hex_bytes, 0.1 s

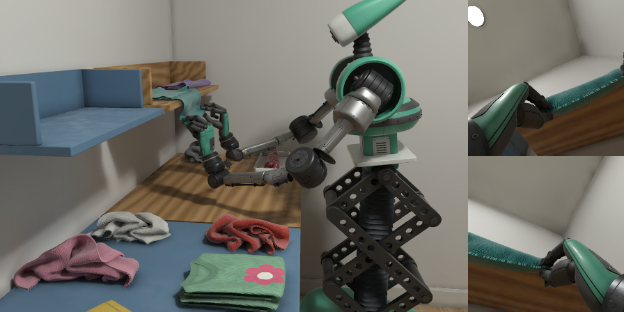R -118 217 1670, -87 -48 -9, 48 -88 7, 0, tips 14 38 125, 24 49 125, 7 50 126, -10 42 56, -22 42 51. L -158 232 1474, -81 -46 36, -43 89 17, 0, tips 15 -40 125, 26 -50 126, 6 -49 125, -10 -43 56, -22 -42 51. Base. Camera 511, 0 23 97, 100 0 0

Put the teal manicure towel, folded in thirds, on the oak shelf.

80F85D7E987D80780DFFF80080080080080080080080080080080080080080080081478D7E67757FF7FAFFF800800800800800800800800800800800800800800800800800800
